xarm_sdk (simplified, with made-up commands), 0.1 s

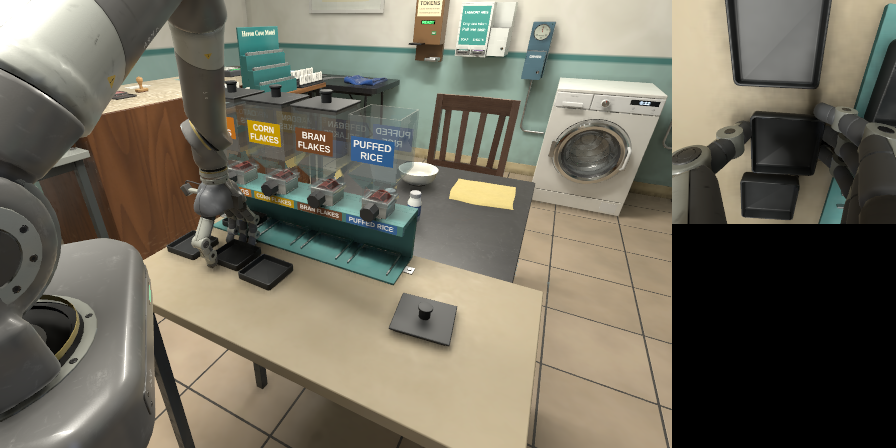R 294 507 24, 0 0 -100, 78 62 0, 84, tips 0 -51 176, 30 44 178, 0 57 178, -30 56 178. Base. Camera 224 -300 512, 35 80 -48, 91 -40 0
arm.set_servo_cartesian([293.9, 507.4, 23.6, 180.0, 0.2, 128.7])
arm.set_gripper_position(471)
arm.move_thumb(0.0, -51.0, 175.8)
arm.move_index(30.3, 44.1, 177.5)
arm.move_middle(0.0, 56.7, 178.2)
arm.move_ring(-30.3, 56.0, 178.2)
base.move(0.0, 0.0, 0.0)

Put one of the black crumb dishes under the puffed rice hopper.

arm.set_servo_cartesian([293.2, 507.0, 32.4, 180.1, 0.1, 128.7])
arm.set_gripper_position(390)
arm.move_thumb(0.0, -47.0, 175.8)
arm.move_index(30.3, 51.2, 178.5)
arm.move_middle(0.0, 48.7, 178.2)
arm.move_ring(-30.3, 49.0, 178.2)
